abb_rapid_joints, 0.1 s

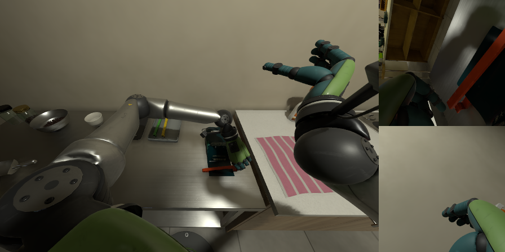R joints 71 19 -58 131 -11 -85 140, 496 44 471, 61 78 10, 74 -61 27, 96, tips 15 -12 123, 21 106 124, 4 106 125, -13 107 122, -28 104 102. L joints 76 41 -90 100 115 -55 -110, 480 39 48, 37 -40 -84, 80 59 7, 15, tips 15 -26 125, 15 -67 125, 6 -44 74, -10 -40 66, -22 -39 59. Camera 116 49 555, 58 43 -70, 59 -80 0
T_ROB_R: MoveAbsJ [70.6,18.7,-57.9,131.2,-11.1,-84.9,139.6], vmax, fine, tool0;
T_ROB_R: g_MoveTo 96.0;
T_ROB_R: Set_thumb [14.9,-12.0,123.1];
T_ROB_R: Set_index [21.1,105.6,124.2];
T_ROB_R: Set_middle [3.9,106.3,125.3];
T_ROB_R: Set_ring [-12.6,106.7,121.6];
T_ROB_R: Set_little [-28.1,104.4,102.2];
T_ROB_L: MoveAbsJ [75.6,41.0,-89.7,100.2,115.2,-55.4,-110.3], vmax, fine, tool0;
T_ROB_L: g_MoveTo 14.7;
T_ROB_L: Set_thumb [15.1,-25.9,124.8];
T_ROB_L: Set_index [14.9,-67.5,125.3];
T_ROB_L: Set_middle [6.1,-43.6,74.0];
T_ROB_L: Set_ring [-10.0,-40.3,66.1];
T_ROB_L: Set_little [-21.6,-39.5,59.2];

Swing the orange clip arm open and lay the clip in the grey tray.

T_ROB_L: MoveAbsJ [73.1,41.6,-86.7,98.7,121.9,-57.8,-112.9], vmax, fine, tool0;
T_ROB_L: g_MoveTo 14.5;
T_ROB_L: Set_thumb [15.5,-25.8,125.0];
T_ROB_L: Set_index [15.3,-67.6,125.6];
T_ROB_L: Set_middle [6.0,-44.2,73.8];
T_ROB_L: Set_ring [-10.1,-40.4,66.3];
T_ROB_L: Set_little [-21.4,-39.6,59.1];
